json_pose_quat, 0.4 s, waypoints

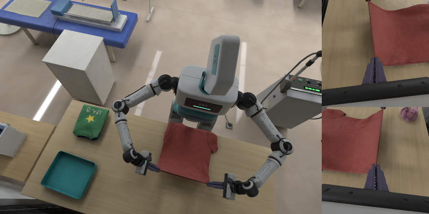R 510 -169 891, 1 60 -80, 100 0 2, 3. L 512 160 891, 1 -59 -81, -100 0 -1, 3. Base. Camera 680 -133 2100, -45 -9 -89, -25 97 2
{"right": {"position": [0.510, -0.169, 0.891], "rotation": [0.217, -0.669, -0.674, -0.228], "gripper": 0.003}, "left": {"position": [0.512, 0.160, 0.891], "rotation": [0.217, 0.670, -0.674, 0.224], "gripper": 0.003}, "base": [0.000, 0.000, 0.000]}

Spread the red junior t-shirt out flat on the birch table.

{"right": {"position": [0.543, -0.169, 0.839], "rotation": [0.231, -0.683, -0.667, -0.187], "gripper": 0.005}, "left": {"position": [0.543, 0.161, 0.838], "rotation": [0.229, 0.684, -0.668, 0.183], "gripper": 0.004}}
